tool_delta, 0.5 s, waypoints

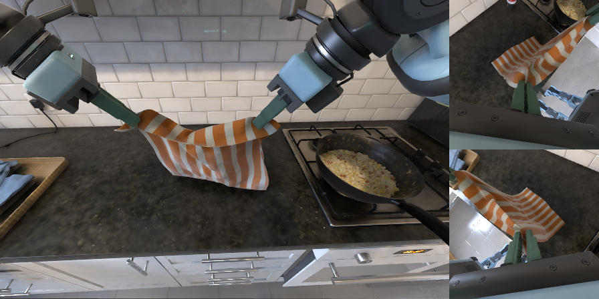R 70 158 258, -44 85 28, 63 7 77, 10. L -171 157 261, 44 85 28, 54 -1 -84, 3. Base. Head 0 42. Camera 1411, 0 67 74, 100 0 0

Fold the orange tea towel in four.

R551493416500518493495 L551500416502517507497 B500500500
